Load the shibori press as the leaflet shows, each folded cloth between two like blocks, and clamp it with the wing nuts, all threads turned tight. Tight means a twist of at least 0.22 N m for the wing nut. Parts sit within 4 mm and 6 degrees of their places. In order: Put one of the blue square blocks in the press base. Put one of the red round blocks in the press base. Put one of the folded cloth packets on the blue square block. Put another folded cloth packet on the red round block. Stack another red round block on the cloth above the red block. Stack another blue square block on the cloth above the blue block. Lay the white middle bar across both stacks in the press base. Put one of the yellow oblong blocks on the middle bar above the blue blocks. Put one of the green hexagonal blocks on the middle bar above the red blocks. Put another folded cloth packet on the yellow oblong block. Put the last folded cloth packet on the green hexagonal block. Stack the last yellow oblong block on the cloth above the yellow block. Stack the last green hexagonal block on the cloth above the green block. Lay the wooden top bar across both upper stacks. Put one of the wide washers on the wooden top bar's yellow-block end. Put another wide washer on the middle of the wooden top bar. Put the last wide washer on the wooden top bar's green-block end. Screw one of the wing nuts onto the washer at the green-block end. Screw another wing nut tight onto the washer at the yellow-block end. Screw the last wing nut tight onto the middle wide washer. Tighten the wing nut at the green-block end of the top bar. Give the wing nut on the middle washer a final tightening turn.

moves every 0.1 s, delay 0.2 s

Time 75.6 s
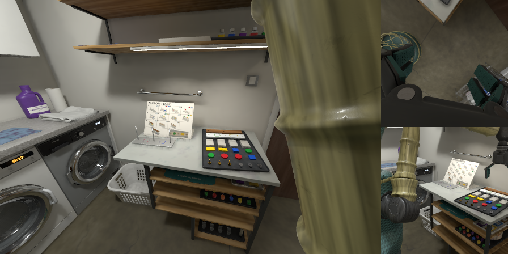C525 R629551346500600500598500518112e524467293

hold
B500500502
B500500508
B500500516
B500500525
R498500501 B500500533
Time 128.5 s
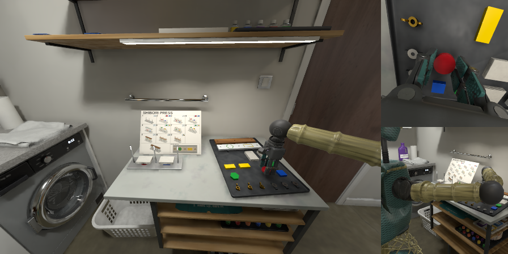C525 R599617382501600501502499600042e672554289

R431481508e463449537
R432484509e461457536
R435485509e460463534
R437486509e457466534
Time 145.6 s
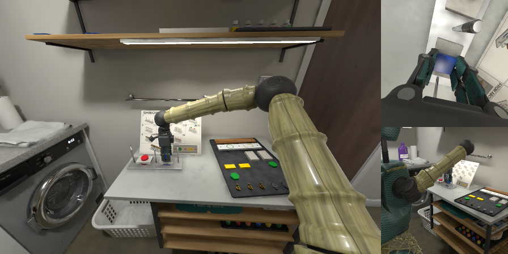C525 R466618404501600500501500600037e569520356

hold
R500500499500500500510
hold
hold
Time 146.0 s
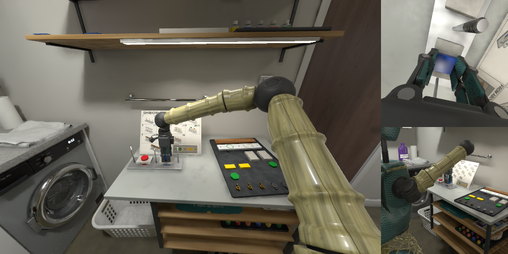C525 R466619404501600500501499600039e569520357

hold
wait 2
R500487500
R500472500e504491494
R500455499e505485490
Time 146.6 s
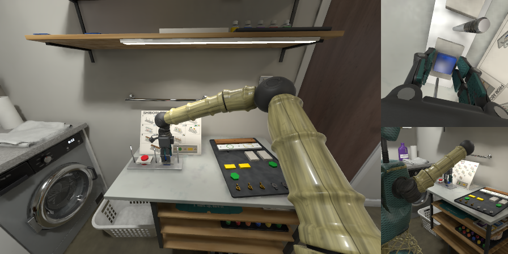C525 R466618403501600500501500600047e569520356

R501447500e505481487
R507448502e508481487
R516458505500500499517e514486489
R534473512e527494491
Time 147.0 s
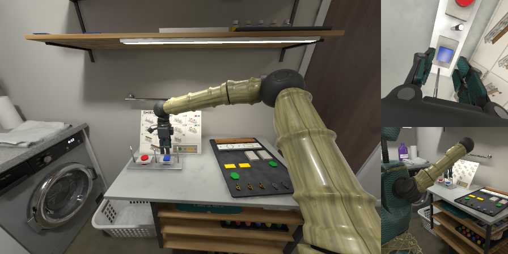C525 R467598404501600501501499600047e572512351

R550484517500500500500e539500491
R560494519500499500500e545505491
R561499519e544508491
R561502519500499500500e543510491
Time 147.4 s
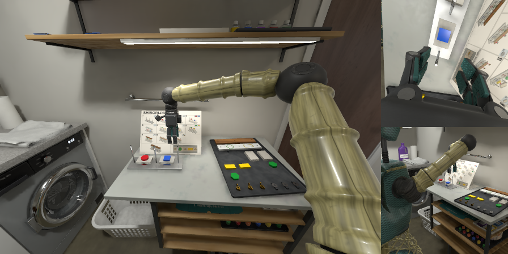C525 R483588409501600501501499600064e587511347

R560504519500498500500e541511491
R561505520500498499500e538513491
R561507520500498499500e536514490
R560509519e534515490
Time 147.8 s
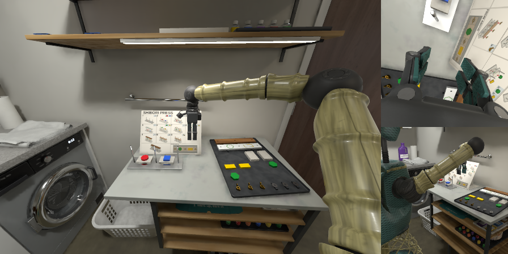C525 R510589418500600501498499600064e606517343

R560509519500499499500e533515490
R560511519500498499500e530516491
R559512519e528516490
R559514519501498500500e526517491
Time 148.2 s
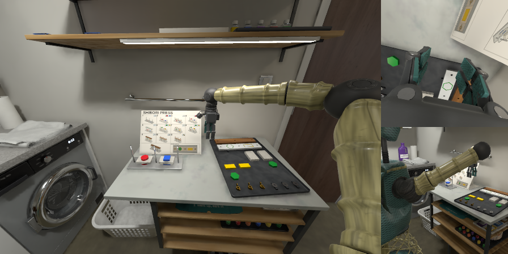C525 R537593426501600501496499600064e620524339

R558514519e524517492
R558516518500499499500e521517493
R557518518500499499500e519517494
R554521518e517518495
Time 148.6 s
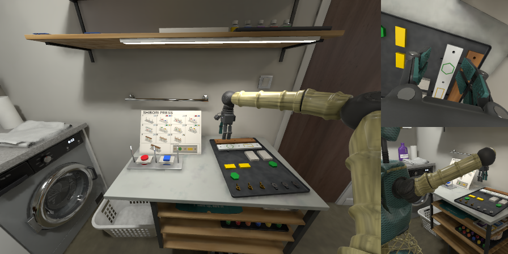C525 R563599435500600501493499600064e631531335

R548522516501499499500e513516497
R534522511e509514499
R518520506
R507511502
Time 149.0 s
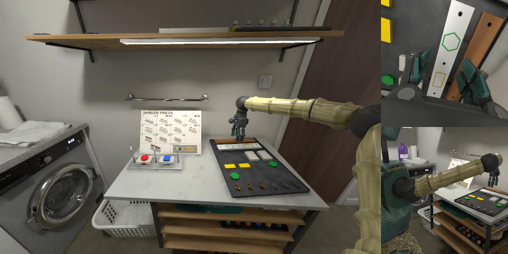C525 R585609442501600501492500600064e637538334

R501503500
hold
hold
hold
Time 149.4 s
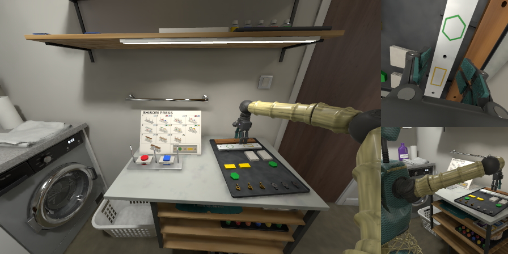C525 R588613443501600501492499600065e637540334

hold
R499509500
R499519501
R499524501499500501500
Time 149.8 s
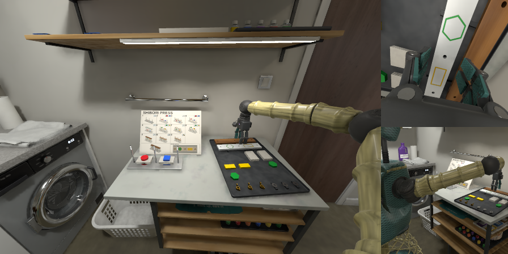C525 R588614443501600501492499600064e637540334

R499522500
R500517499
R500511499
R500505500
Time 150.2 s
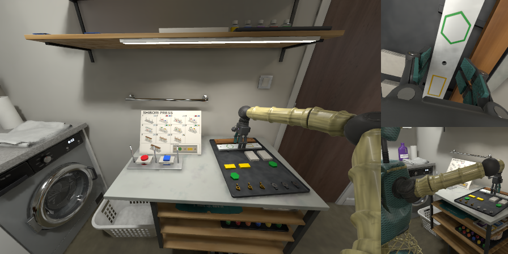C525 R588624443500600500492500600064e637543336

R499501500
hold
hold
hold
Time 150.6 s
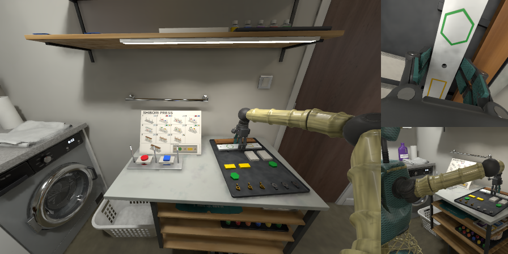C525 R588625443500600500492500600064e637543336

hold
R500500500500500500479
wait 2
R499499499
hold
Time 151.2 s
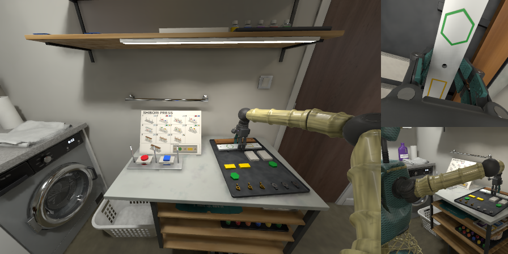C525 R588626443500600500492500600055e637544336

hold
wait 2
R498487499e502498497
R494474496e502493495
R481464487e500485493
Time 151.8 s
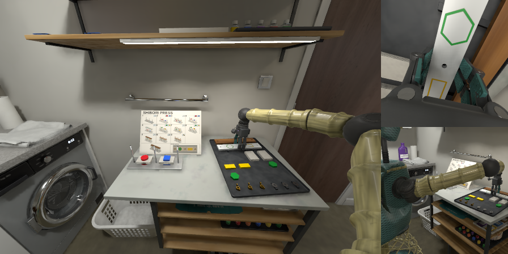C525 R588624443500600500492500600056e637543335

R466461477e499481492
R456465470e498480492
R451471467e496481494
R450476465499501500500e493481496
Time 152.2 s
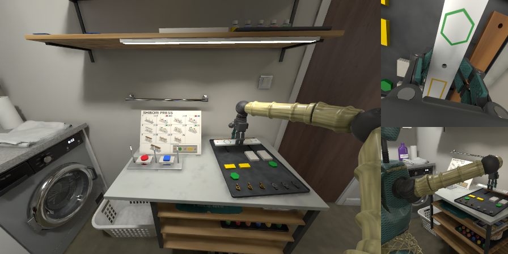C525 R576609435501600501492499600056e637536332

R448478465e490481498
R446479467500501500500e486481500
R445480469500502500500e482481503
R443481472e477480507
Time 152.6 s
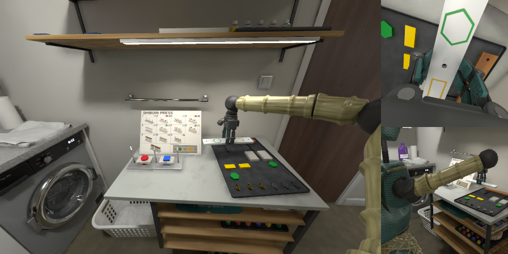C525 R554600420501600501494499600056e633528331

R442483474499501500500e473480510
R439484478499501500500e468480512
R438486480499502501500e463481513
R437488484500502501500e460482514
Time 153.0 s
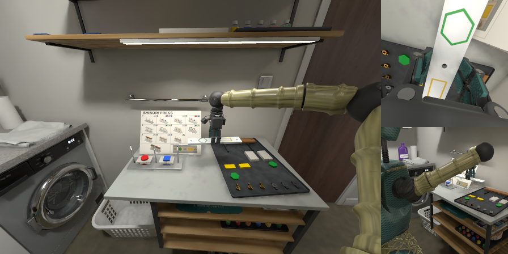C525 R529593409502600501496499600056e622519335

R437490487e456484515
R436492490500501500500e452486516
R436494493500502500500e449488516
R435495496e447491516
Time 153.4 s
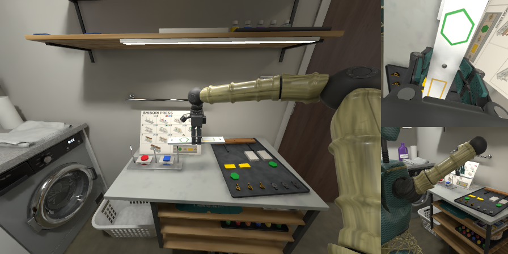C525 R502588403502600501498499600056e603512341

R435497499500501501500e445495515
R435499501500501501500e443498514
R435500503e442501514
R438504504500501500500e444504512
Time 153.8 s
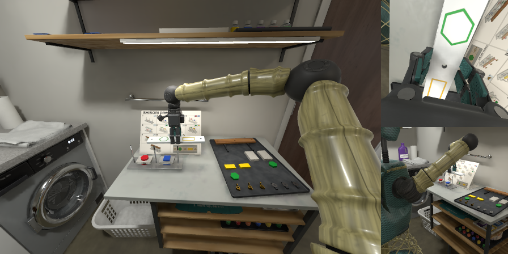C525 R474587402502600500500500600056e578509347

R444509504e449507510
R460514502e464509508
R477516501501500501500e481509506
R492510501
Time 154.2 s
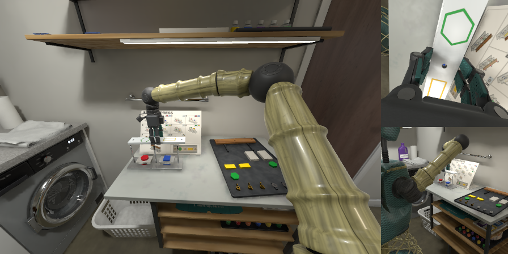C525 R451590403502600500501500600056e557511352

R499503501
hold
hold
hold
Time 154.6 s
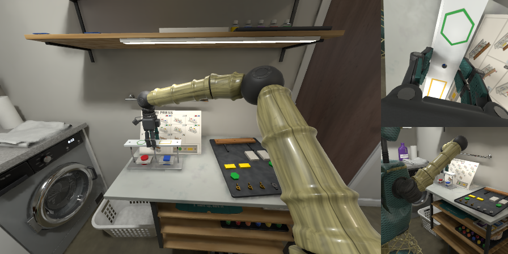C525 R449593404501600501501499600056e555513353

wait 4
R500500500
R500503500
R500505500
R500505499500501500500
R500504499
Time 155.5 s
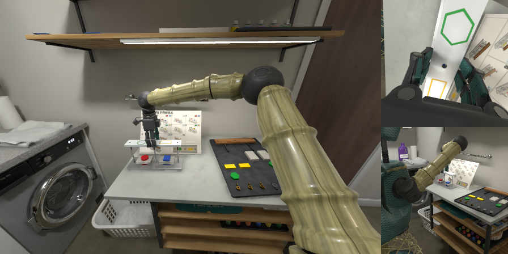C525 R449594404501600501501499600056e555513353

R500504499
R500505500
R500506500
R500504499
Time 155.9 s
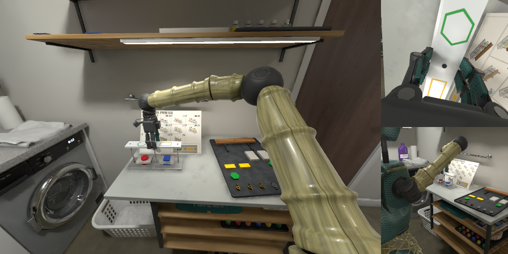C525 R449596404501600501502499600056e555514353

R500501499
hold
hold
R500506500
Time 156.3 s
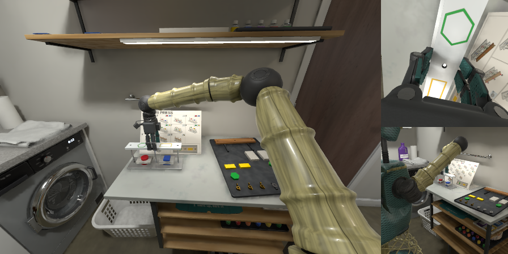C525 R449598404501600501502499600056e555514354

R500512500
R500513500
R500509500
R500504499
